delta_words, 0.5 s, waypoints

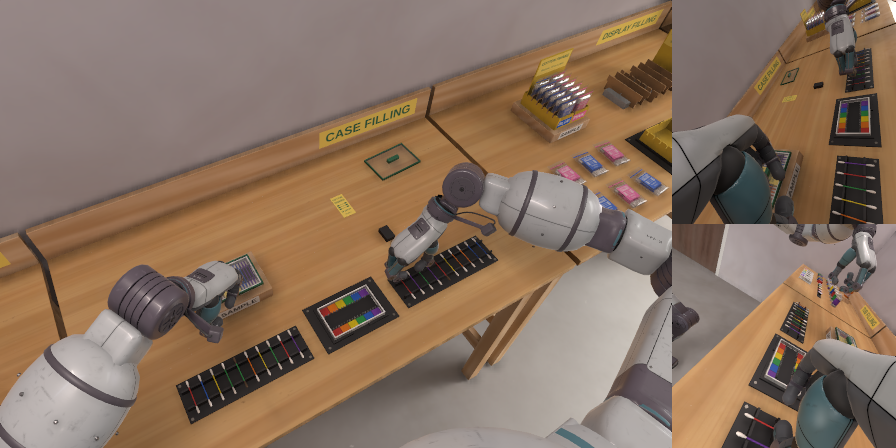R 197 957 612, 1 100 -2, -89 0 -45, 13, tips 24 32 134, 27 75 136, 8 54 93. L -186 851 447, 0 100 -1, -33 -1 -94, 13, tips 24 -32 133, 26 -76 135, 8 -54 93. Base. Camera 1025, 3 79 62, 100 -3 0

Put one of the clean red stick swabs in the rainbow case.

R down 16 tipaway 0 close 10t501508498i501493498m500500498 L right 55 down 69 near 8 cw 20 close 10t501494499i501506499m500500500 B500500500
